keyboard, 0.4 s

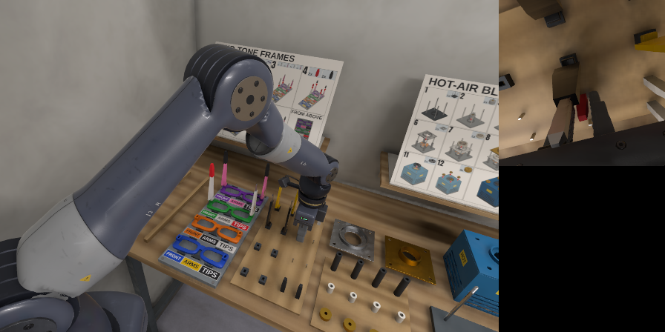R 189 545 498, 0 100 -1, 40 1 91, 22. Camera 568, 4 55 83, 100 -8 0

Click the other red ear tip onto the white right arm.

> d1 f1 x22
